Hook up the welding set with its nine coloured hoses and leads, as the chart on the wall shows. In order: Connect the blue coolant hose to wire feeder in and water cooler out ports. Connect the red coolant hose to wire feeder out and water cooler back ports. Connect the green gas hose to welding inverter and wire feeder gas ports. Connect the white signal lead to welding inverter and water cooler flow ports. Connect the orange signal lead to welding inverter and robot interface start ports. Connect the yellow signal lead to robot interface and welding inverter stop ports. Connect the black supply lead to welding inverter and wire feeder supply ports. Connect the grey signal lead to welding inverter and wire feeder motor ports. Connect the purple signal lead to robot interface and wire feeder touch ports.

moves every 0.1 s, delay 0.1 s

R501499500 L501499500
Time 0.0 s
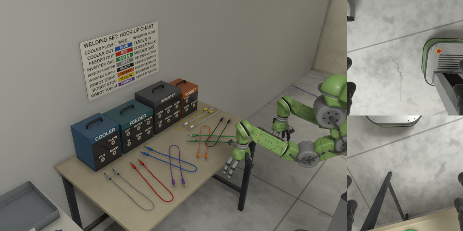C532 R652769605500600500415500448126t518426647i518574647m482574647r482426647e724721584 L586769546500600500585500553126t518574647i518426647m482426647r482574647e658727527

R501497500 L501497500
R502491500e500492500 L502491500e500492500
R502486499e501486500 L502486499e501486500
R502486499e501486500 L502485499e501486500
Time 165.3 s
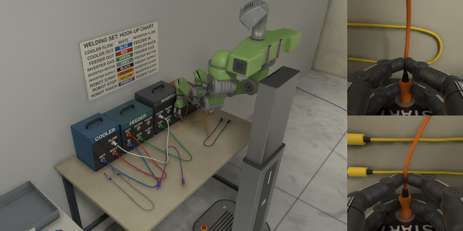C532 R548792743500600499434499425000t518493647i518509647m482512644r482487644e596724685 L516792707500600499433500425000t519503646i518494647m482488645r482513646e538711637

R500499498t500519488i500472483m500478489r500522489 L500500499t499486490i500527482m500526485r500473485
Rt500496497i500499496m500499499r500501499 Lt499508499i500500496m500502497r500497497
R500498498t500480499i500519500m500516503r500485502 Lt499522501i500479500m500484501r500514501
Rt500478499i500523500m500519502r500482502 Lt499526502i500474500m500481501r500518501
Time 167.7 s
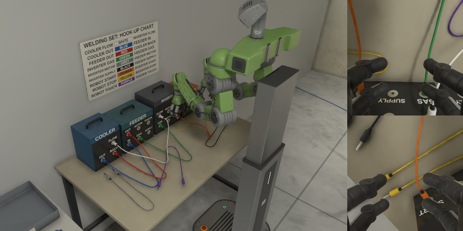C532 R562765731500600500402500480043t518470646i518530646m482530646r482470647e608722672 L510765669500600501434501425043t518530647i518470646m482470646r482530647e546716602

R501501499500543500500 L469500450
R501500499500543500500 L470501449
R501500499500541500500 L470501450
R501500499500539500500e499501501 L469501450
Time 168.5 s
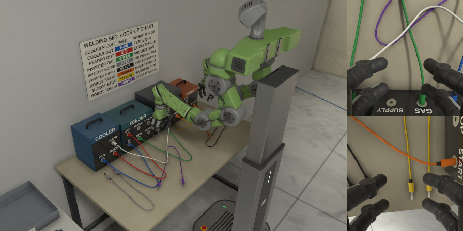C532 R562766731500600500434500575043t518470646i518530646m482530646r482470647e607726673 L483765628500600501434501425043t518530647i518470646m482470646r482530647e546719586

Re499499501 L469500451e488503495
R501500499500500500500e500498500 L470501450e485504495
Re501496499 L470500450e482502495
Re500496500 L470500450e480502494
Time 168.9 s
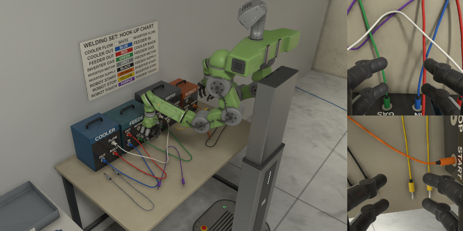C532 R562766731500600500435500576043t518470646i518530646m482530646r482470647e607727673 L469765607501600501433501425043t518530647i518470646m482470646r482530647e541721583

R501499499e500497500 L470500451e477502493
L471500454
L477500463
L484500473
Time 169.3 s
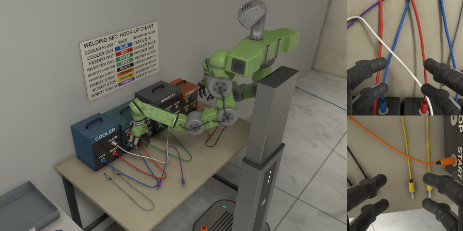C532 R562765731500600500435500576043t518470646i518530646m482530646r482470647e607725673 L456765587501600501433501425043t518530647i518470646m482470646r482530647e532721580

L492499485
hold
hold
hold
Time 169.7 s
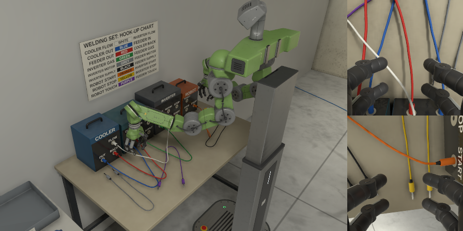C532 R562765731500600500435500576043t518470646i518530646m482530646r482470647e607725673 L453766582500600500434500425043t518530647i518470646m482470646r482530647e528721579

hold
hold
L501500500
R502500500 L501500501
hold
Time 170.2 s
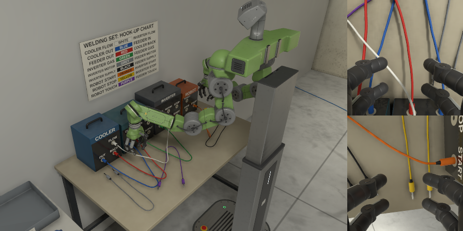C532 R562765731500600500435500576043t518470646i518530646m482530646r482470647e607725673 L453766582500600500434500425043t518530647i518470646m482470646r482530647e528721579

hold
hold
B496499500
B484497500
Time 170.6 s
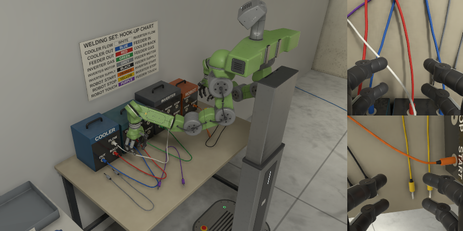C532 R562766731500600500435500576043t518470646i518530646m482530646r482470647e607725673 L453766583500600500434500425043t518530647i518470646m482470646r482530647e528721579

B469495501
B456493501
B449492501
B450492501
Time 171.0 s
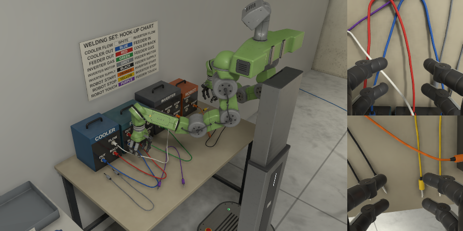C532 R570766725501600499435501576043t518470646i518530646m482530646r482470647e617725666 L462766577501600500434500425043t518530647i518470646m482470646r482530647e539721572

B458493501
B472496501
hold
hold
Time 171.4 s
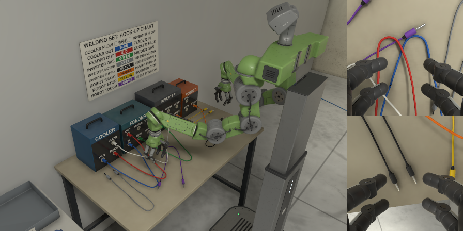C532 R589764713499600500435499576043t518470646i518530646m482530646r482470647e632725657 L481764564499600501434500425043t518530647i518470646m482470646r482530647e554721562

hold
hold
hold
hold
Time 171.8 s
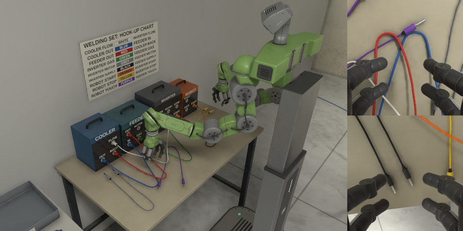C532 R585766716501600499435501576043t518470646i518530646m482530646r482470647e632725657 L477767567501600500434500425043t518530647i518470646m482470646r482530647e553721562

hold
hold
hold
hold
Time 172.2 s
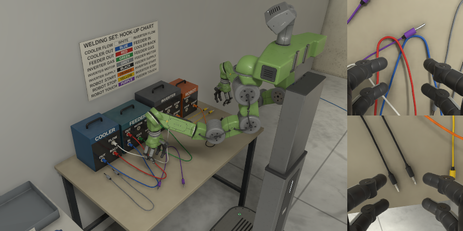C532 R588765714500600500435500576043t518470646i518530646m482530646r482470647e632725656 L480765565500600500434500425043t518530647i518470646m482470646r482530647e554721562

R493502506 L500500500
R488505512
R481509519
R474515525
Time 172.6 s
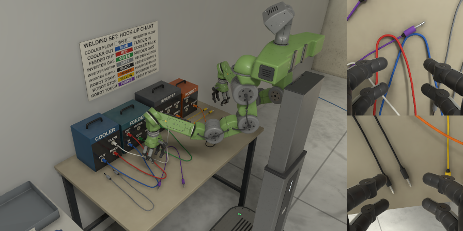C532 R583767717501600499435501576043t518470646i518530646m482530646r482470647e630725659 L478766566500600500434500425043t518530647i518470646m482470646r482530647e554721562

R472522527
R473529525501501501500
R477534520
R483534516
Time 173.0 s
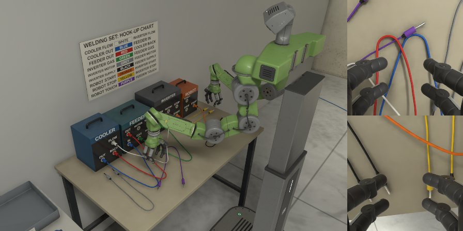C532 R572776728501600499435502576043t518470646i518530646m482530646r482470647e620725670 L479766566500600500434500425043t518530647i518470646m482470646r482530647e554721562

R489528510
R494519506
R498510502
hold
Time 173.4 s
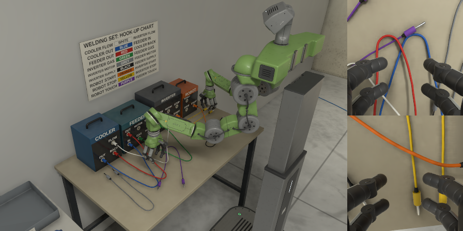C532 R566789734501600499435501576043t518470646i518530646m482530646r482470647e616724675 L479766566500600500434500425043t518530647i518470646m482470646r482530647e554721562

hold
hold
R504509509499497501500t500502500i500497500m500498500r500503500
R507518518499495502500t500504500i500495500m500495500r500505500
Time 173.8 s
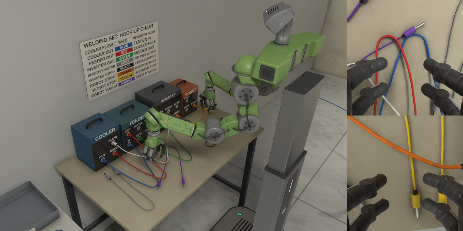C532 R566790734500600500435500576043t518470646i518530646m482530646r482470647e616725674 L479766566500600500434500425043t518530647i518470646m482470646r482530647e554721562

R508524521499494502500t500504500r500505500
R508527519499494502500t500504500i500495500m500495500r500505500
R506525511t500504500i500496500m500496500r500504500
R503520503t500505499i500492498m500492498r500508498
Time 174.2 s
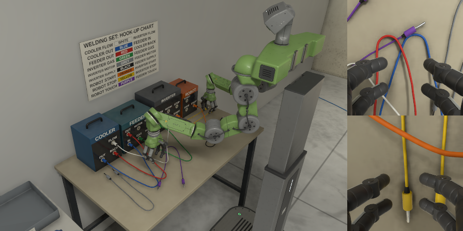C532 R569800742498600497429501571034t518475646i518525646m482525646r482475647e614721682 L479766566500600500434500425043t518530647i518470646m482470646r482530647e554721562

R501511499t500501500i500498500m500499500r500502500
R501503499t500504500i500496500m500496500r500504500
Rt500503501i500497501
Rr500502501
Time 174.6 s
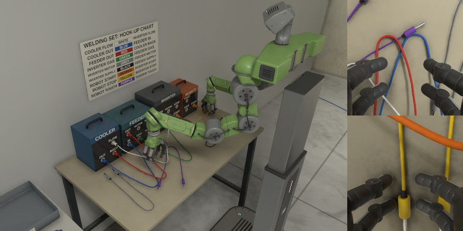C532 R569805743498600498429500570026t518478646i518520646m482521646r482481645e614720684 L479766565500600500434500425043t518530647i518470646m482470646r482530647e554721562

Rt500504501i500496501m500497501r500503501
Rt500505500i500495500m500496501
Rt500506500i500495500r500504501
Rt500506499i500494499m500495500r500505500
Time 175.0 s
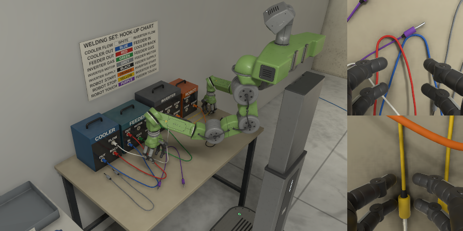C532 R569805743498600498429500570016t518483647i518516647m482518647r482482646e614720684 L479766565500600500434500425043t518530647i518470646m482470646r482530647e554721562

Rt500505500i500495500m500495500r500505500
R502503498499499501500t500505500i500495500m500495500r500505500
Rt500505500i500496500m500499500r500500501
Rt500505500i500495500r500499500
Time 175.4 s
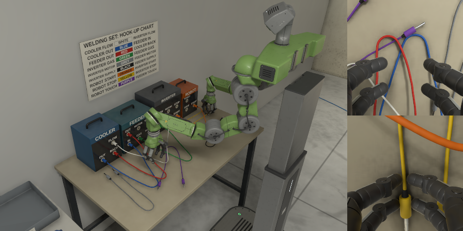C532 R569804743498600498428499570004t518490647i518510647m482515647r482485647e614720684 L479766565500600500434500425043t518530647i518470646m482470646r482530647e554721562

Rt500506500i500494500
Rt500506500
Rt500503499i500495499
Rt500515493i500480490m500483493r500517493
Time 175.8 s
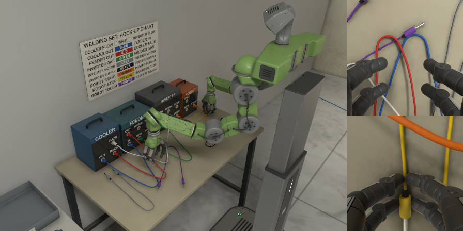C532 R569804743497600498428499570000t518492648i518509648m482515647r482484647e614720684 L479766565500600500434500425043t518530647i518470646m482470646r482530647e554721562

Rt500525485i500466478m500468483r500532483
R502502498t500532479i500457468m500460474r500540474
R502491499i500459469r500539475
R502476499501500499500i500460470r500538476
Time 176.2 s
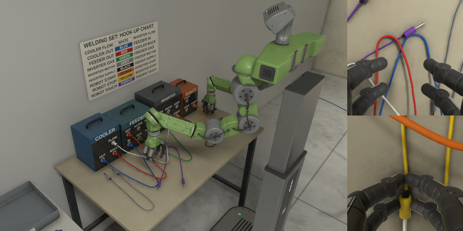C532 R569805743497600498428499570000t518495647i518506647m482513646r482487646e614720684 L479766566500600500434500425043t518530647i518470646m482470646r482530647e554721562

R501461499502500498500t500528481i500462471m500462475
R502454498502499498500
R502448498501496499500
R502446498501491499500
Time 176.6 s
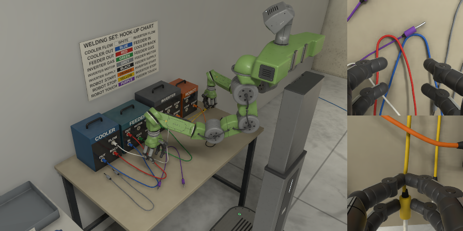C532 R569790743498600500428499569000t518496646i518505647m482512646r482487645e616722680 L479766566500600500434500425043t518530647i518470646m482470646r482530647e554721562

R502443498506487500500
R502442496511484501500
R503441495515483502500
R503441496516484502500
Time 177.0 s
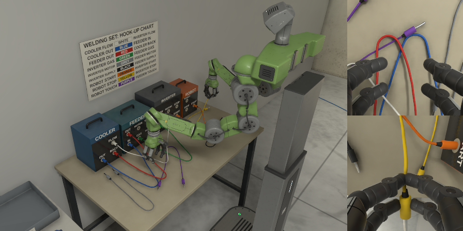C532 R570767742497599510417492555000t518496646i518506647m482512646r482487645e618721676 L479766566500600500434500425043t518530647i518470646m482470646r482530647e554721562

R503441496517484501500
R503441496517484499500
R503443496517485499500
R503442497517487499500
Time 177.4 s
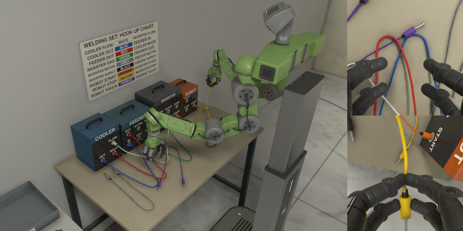C532 R570741741490594533407479530000t518496646i518506647m482512646r482487645e620720669 L479766565500600500434500425043t518530647i518470646m482470646r482530647e554721562

R503442497518489498500
R503442497518489498500
R503443497518490498500
R503443497518492499500
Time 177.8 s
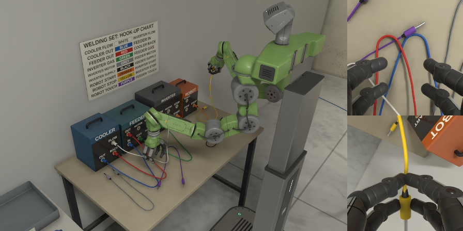C532 R571716741483583554403477506000t518496646i518506647m482512646r482487645e621716665 L479766566500600500434500425043t518530647i518470646m482470646r482530647e554721562

R503443497518494499500
R503443498517494499500
R503442498515495498500
R503443498512496498500
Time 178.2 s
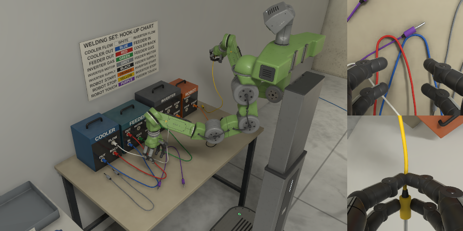C532 R571691740478566572403479489000t518496646i518506647m482512646r482487645e618712664 L479766565500600500434500425043t518530647i518470646m482470646r482530647e554721562

R503444498510497498500
R503443499509497499500
R503442498509497499500
R503443498510497499500
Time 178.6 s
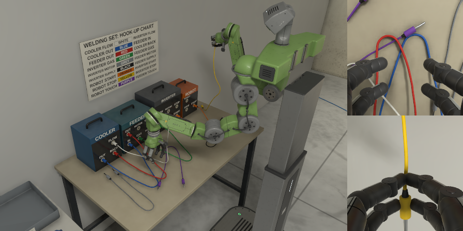C532 R572666740476555580403485481000t518496646i518506647m482512646r482487645e613700666 L479766566500600500434500425043t518530647i518470646m482470646r482530647e554721562

R503442498510498499500i500460470
R503442498510498498500
R503443498510498498500e493465501 Le499501500
R503443498510498499500
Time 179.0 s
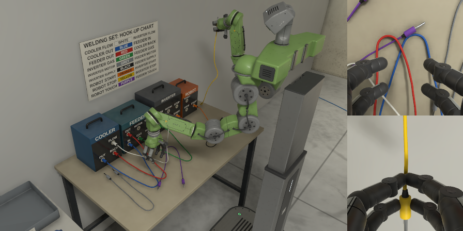C532 R572641739474544586403491476000t518496646i518506647m482512646r482487645e608686669 L479766566500600500434500425043t518530647i518470646m482470646r482530647e554721562

R504443498508498498500
R504445498506498497500
R503455498504498498500
R503469499503499499500
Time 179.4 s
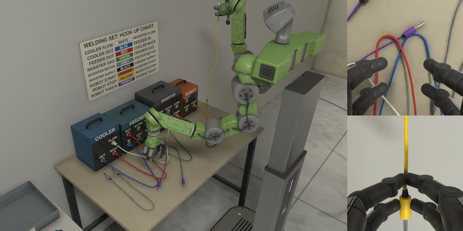C532 R573617739474536590404498473000t518496646i518506647m482512646r482487645e605668670 L479766565500600500434500425043t518530647i518470646m482470646r482530647e554721562

R503484500
hold
R502499500
hold
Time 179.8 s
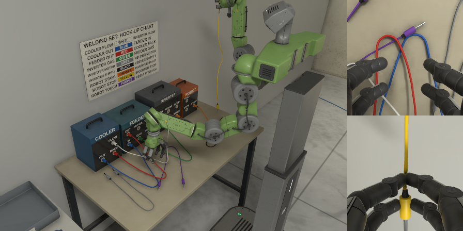C532 R573608738473534590404499472000t518496646i518506647m482512646r482487645e604661671 L479766566500600500434500425043t518530647i518470646m482470646r482530647e554721562

hold
hold
hold
hold
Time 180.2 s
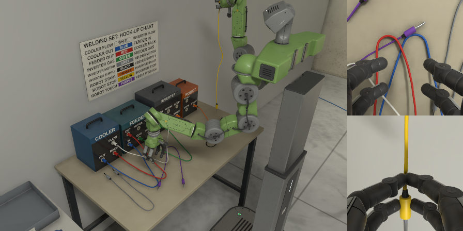C532 R573608738473534590404499472000t518496646i518506647m482512646r482487645e604662671 L479766566500600500434500425043t518530647i518470646m482470646r482530647e554721562

hold
hold
hold
hold
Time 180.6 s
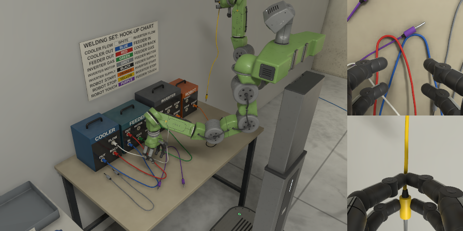C532 R573608738473534590404499472000t518496646i518506647m482512646r482487645e604662671 L479766566500600500434500425043t518530647i518470646m482470646r482530647e554721562

hold
hold
hold
hold
